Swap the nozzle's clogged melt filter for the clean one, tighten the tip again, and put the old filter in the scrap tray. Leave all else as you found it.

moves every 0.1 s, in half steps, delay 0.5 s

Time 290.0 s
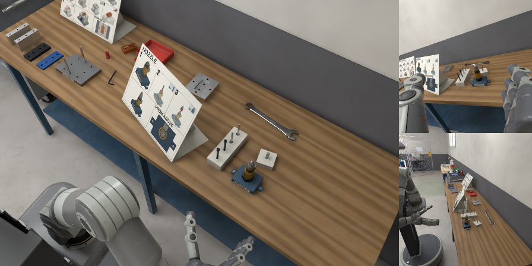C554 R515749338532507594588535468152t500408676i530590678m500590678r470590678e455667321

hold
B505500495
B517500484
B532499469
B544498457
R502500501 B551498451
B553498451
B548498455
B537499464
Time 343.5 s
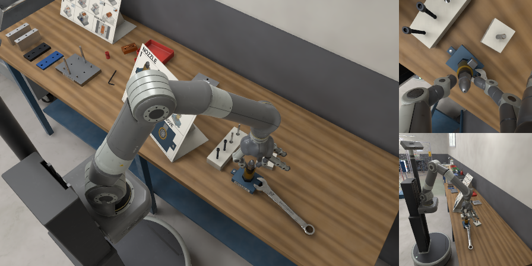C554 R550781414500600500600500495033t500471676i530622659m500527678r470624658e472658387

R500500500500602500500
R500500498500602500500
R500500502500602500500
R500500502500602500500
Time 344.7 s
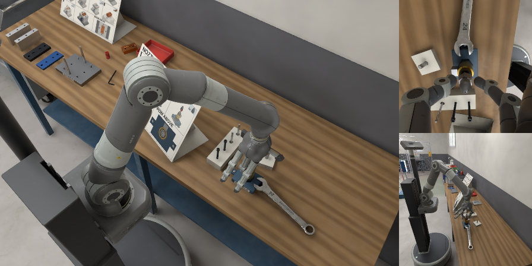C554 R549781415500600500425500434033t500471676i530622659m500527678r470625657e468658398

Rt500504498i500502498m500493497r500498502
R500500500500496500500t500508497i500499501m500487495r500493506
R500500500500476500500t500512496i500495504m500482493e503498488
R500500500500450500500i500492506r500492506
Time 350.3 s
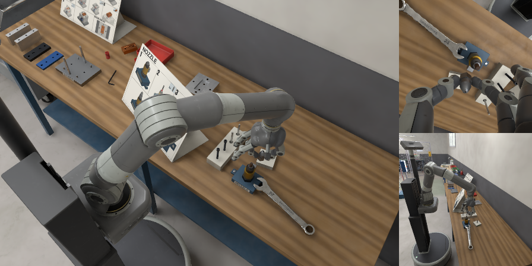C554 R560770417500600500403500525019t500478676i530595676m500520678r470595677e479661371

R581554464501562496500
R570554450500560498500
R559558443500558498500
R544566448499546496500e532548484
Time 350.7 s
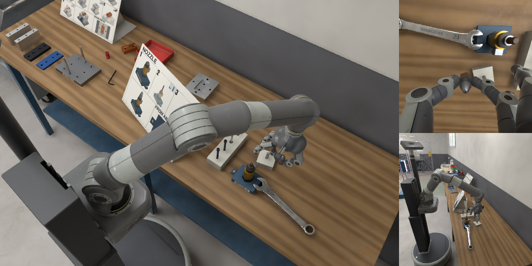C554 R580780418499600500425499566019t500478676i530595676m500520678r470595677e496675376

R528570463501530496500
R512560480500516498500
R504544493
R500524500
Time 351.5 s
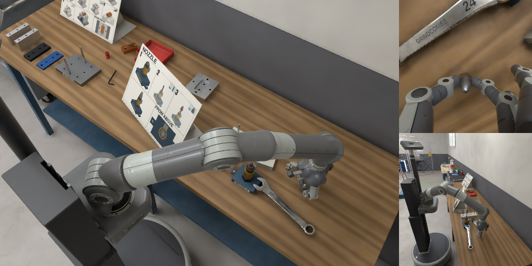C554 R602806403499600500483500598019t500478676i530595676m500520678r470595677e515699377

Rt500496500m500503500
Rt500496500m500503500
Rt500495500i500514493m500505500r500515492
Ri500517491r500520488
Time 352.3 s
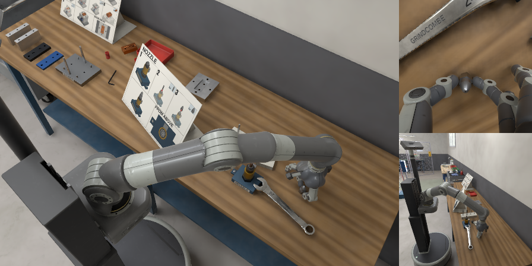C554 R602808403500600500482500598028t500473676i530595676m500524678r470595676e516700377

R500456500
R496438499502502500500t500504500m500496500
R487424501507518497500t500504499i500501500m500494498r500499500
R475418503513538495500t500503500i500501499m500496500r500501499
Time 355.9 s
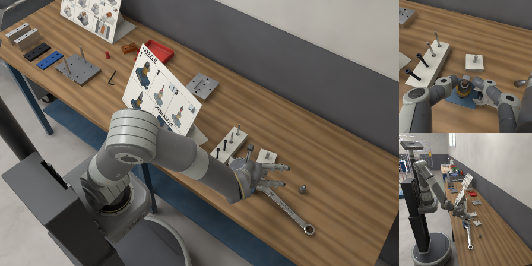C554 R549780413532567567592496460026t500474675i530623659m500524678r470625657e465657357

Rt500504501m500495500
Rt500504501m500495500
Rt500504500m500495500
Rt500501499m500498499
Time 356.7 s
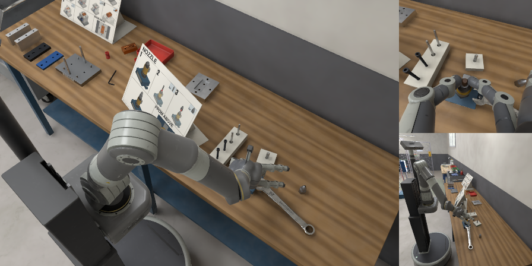C554 R549781413532567567592496460010t500481676i530622660m500514679r470625657e466657356

R500490500i500494504r500492506
R500480500i500495503r500492506
R500472500i500496503r500492506
R500460500i500493504r500492505
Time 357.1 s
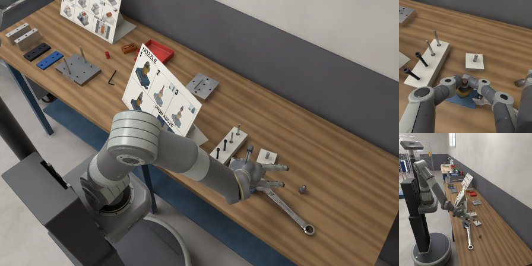C554 R549781413532567567592496460007t500482676i530618663m500513678r470622660e466657356

R498448500r500495503
R500442502i500497502r500498501
R498444510i500496502r500496502
R492462545498494500500
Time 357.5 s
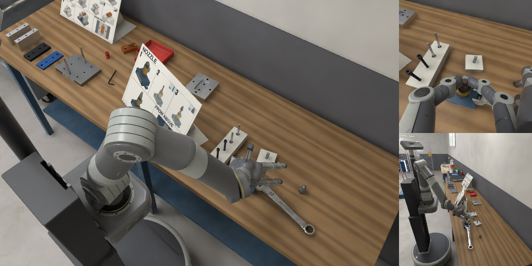C554 R549778413532567567592496460007t500483675i530610669m500513678r470612667e464656358

R484480585494490499500i500498501r500496502
R480492604492488498500i500498501r500496502
R479494606492488498500
R479494606492488498500r500496502
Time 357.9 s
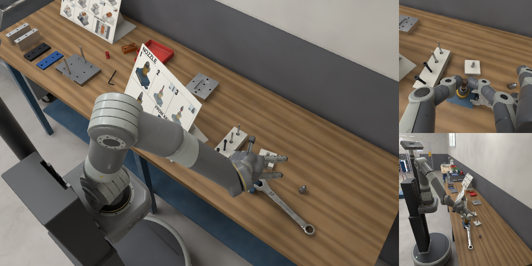C554 R549766413532567567592496460007t500483675i530605672m500513678r470606671e456652364

R477496606492488498500
R475496607494488501500i500498501r500497501
R476494605494488501500
R472496604492488498500r500498501
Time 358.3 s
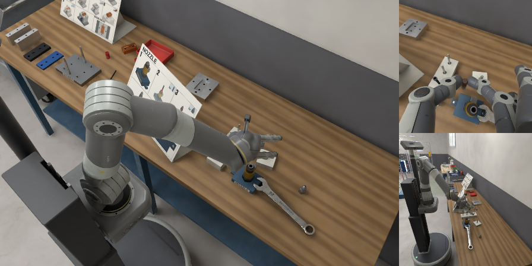C554 R545762432528570566594494467007t500483675i530601674m500512677r470601674e452650370

R468496604492488498500
R462494602494486499500
R458496599496486499500
R457496597494488499500
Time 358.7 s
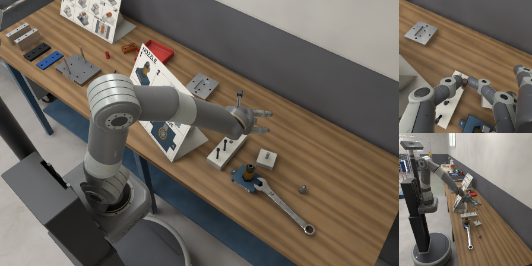C554 R540761455522574564597492476007t500483675i530599675m500512677r470597675e454651375

R453496596494488499500
R449498595496486499500
R445498593496486499500
R442498590496486499500
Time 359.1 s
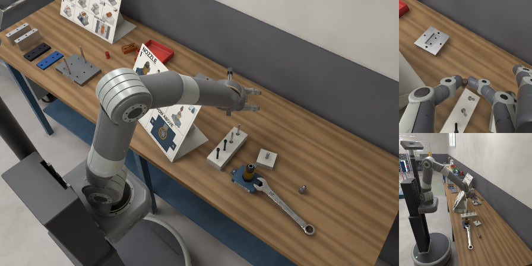C554 R532761478516577562599490487007t500483675i530598675m500512677r470596676e458652381

R436498589496486499500e511512545
R437500587496488499500e508514547
R437502587496486501500
R435506586496486501500
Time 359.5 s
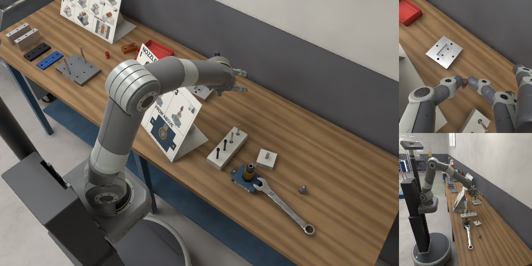C554 R521761499510580560599490497007t500483675i530598675m500512677r470596676e462654390

R435508584496486499500
R435512584496486499500
R437516585498486500500
R437524585498486502500
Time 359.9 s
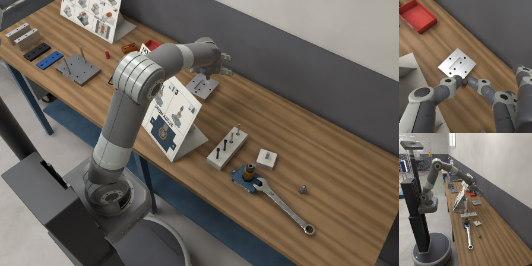C554 R507761518504582558599490508007t500483675i530598675m500512677r470596676e464657400

R437526583498486502500
R437530583498486500500
R440536581500486500500
R440540579500486502500
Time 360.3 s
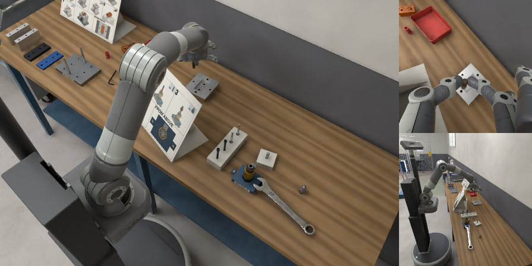C554 R492763537497584554598491519007t500483675i530598675m500512677r470596676e465662413

R443544578500486502500
R443546578500488500500
R443546576500488500500
R446542570502488502500
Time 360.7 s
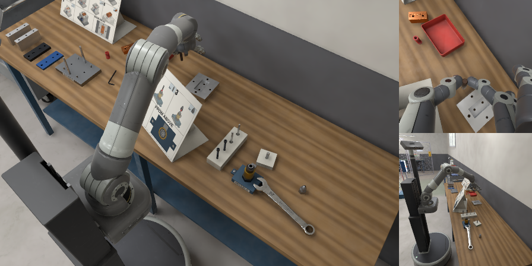C554 R478769556491585551595492530007t500483675i530598675m500512677r470596676e465671429

R454538562502488502500
R468528546502492500500
R480516528502496500500
R491506512502498500500
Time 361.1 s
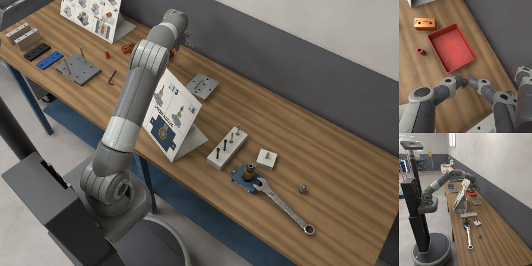C554 R465779573484586549591494540007t500483675i530598675m500512677r470596676e463684445

hold
hold
hold
hold
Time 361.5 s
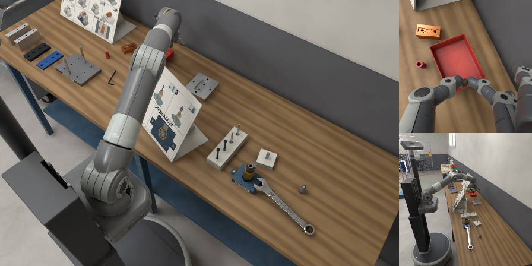C554 R456787585480586547588495547007t500483675i530598675m500512677r470596676e460699457

hold
R500506502
R497514505
R497528505
R500536502
R500538500500500500500
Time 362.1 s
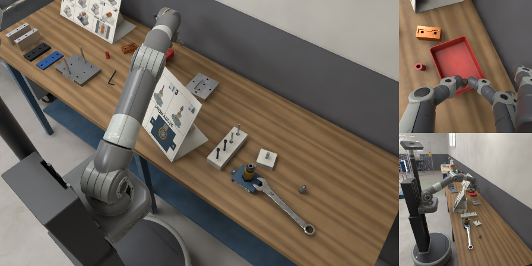C554 R455788586480586547588495548007t500483675i530598675m500512677r470596676e459701458

R500534500
R500526500
R500516500t500506498m500491496r500499500
Rt500502499m500497499
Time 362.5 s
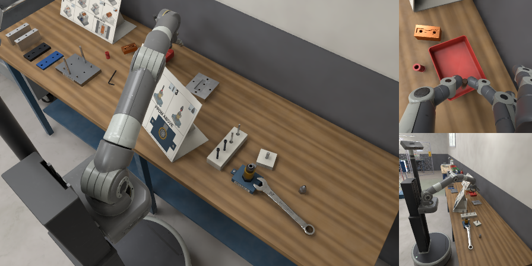C554 R455791587479586547588495548007t500483675i530598675m500512677r470596676e459703460

Rt500499500m500501500r500501500
Rt500498500m500502500r500501500
Rt500496500m500503500
Rt500495500m500504500
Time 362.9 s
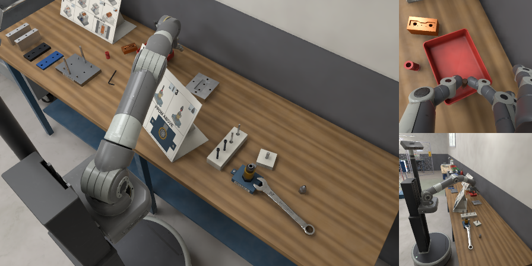C554 R454798587479586547588495548007t500483675i530598675m500512677r470596676e460707461

Rt500493500i500513492m500508500r500514492
Rt500496500i500519488r500521487
Ri500520487r500520487
Rt500499500i500514489r500515489
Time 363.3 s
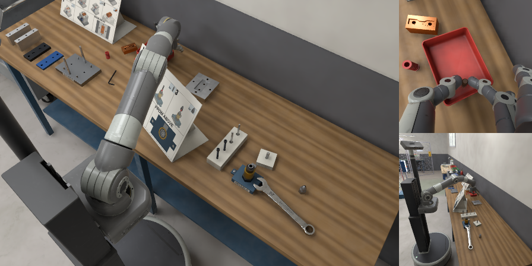C554 R454799587479586547588495548010t500481675i530598675m500515678r470596676e460707461

Ri500508493r500510492
Ri500505495
Ri500504497r500504497
hold
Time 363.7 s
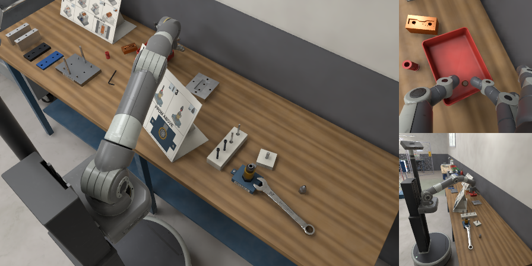C554 R454799587479586547588495548023t500475675i530608669m500521678r470607670e460707461

R500490500
R500476498
R508454491498502500500r500501499e504478489
R518436483496504501500
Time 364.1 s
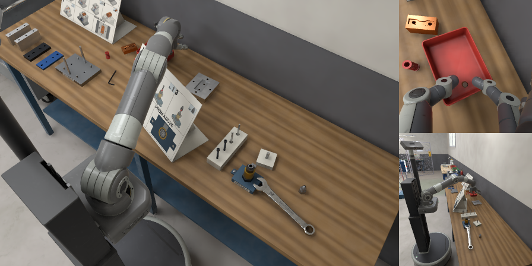C554 R455799587480586547588495548025t500475676i530622659m500523678r470623659e460707461

R539448463493512503500
R560476439491518504500r500502498
R575496426489522504500
R577502425487524503500
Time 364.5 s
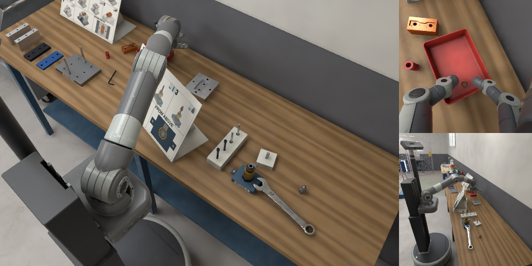C554 R454797587479586547588495548025t500475676i530625657m500523678r470623658e460706461

R573502426487524505500
R575502424489524504500
R577502424489524504500
R576502424489526504500
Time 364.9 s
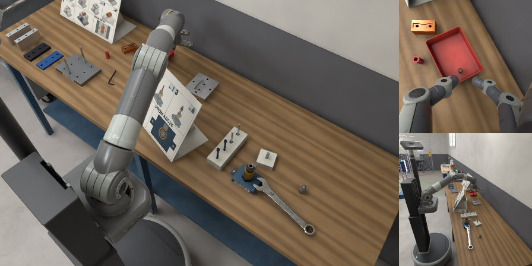C554 R463787579482587545592498540025t500474676i530625657m500523678r470623658e463696454

R575504426489526502500
R576504424489524502500
R576502424489524502500
R577502425489526502500
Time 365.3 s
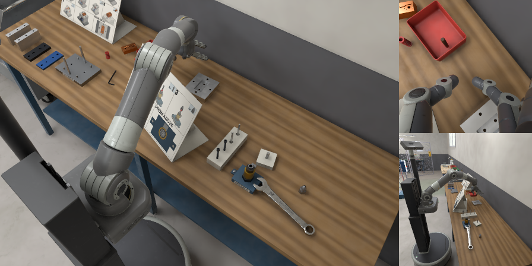C554 R480788562488590541597503522025t500474676i530625657m500523678r470623659e467687445

R575502426489526502500
R573502426492526500500
R573502426492526500500e514488472
R575502426492526500500
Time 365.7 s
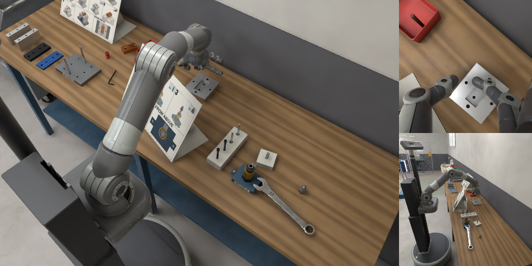C554 R497788545493593536600507502025t500474676i530625657m500523678r470623659e470681438

R577504425492526500500
R575504426492526498500
R576502424494526499500
R576502424494526499500
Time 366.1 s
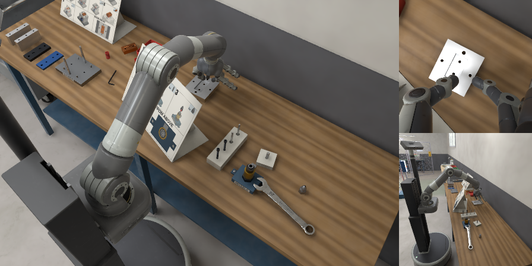C554 R514789529499595531598507482025t500474676i530625657m500523678r470623659e472677432

R576502424495526497500
R571502425495526497500
R570502421495526497500
R570502419495528497500
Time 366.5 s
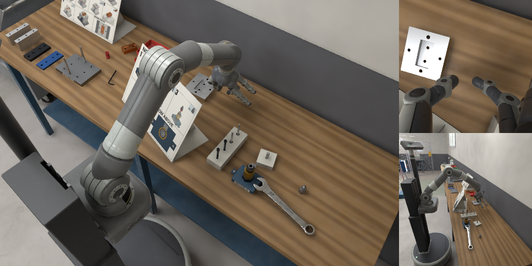C554 R531790512504597525592506462025t500474676i530625657m500523678r470623659e475675427

R567502416497528497500
R561504415497528497500
R556504412497528495500
R553502407497528495500
